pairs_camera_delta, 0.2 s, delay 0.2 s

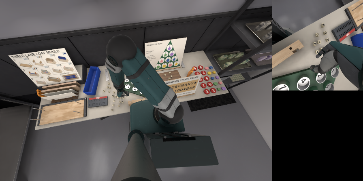R -92 36 855, 53 7 84, -76 49 43, 20, tips 15 23 124, 15 71 125, 7 44 74. Base. Head -3 68. Camera 893, 0 -37 -93

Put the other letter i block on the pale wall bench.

position x=+69 y=-54 z=+16 rotation rx=+1.7 ry=+6.8 rz=+23.9 grip=+1 thumb thumb_x=+0 thumb_y=+0 thumb_z=+0 index index_x=+0 index_y=+0 index_z=+0 middle middle_x=+0 middle_y=-1 middle_z=+0 | base forward=+0 left=+0 turn_left=+0.0
